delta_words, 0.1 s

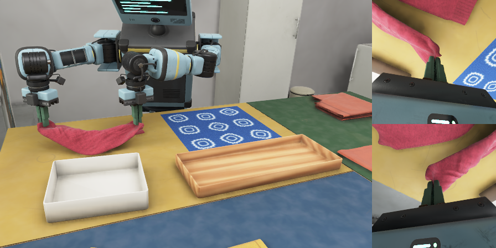R -481 446 1020, -1 100 -1, 93 1 -37, 3. L -163 446 1051, 1 100 -1, 83 0 56, 3. Base. Camera 546, 1 40 92, 100 -2 0

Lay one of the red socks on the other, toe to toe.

R left 12 up 21 away 43 cw 2 close 3 L left 11 up 21 away 32 cw 2 open 1 B500500500
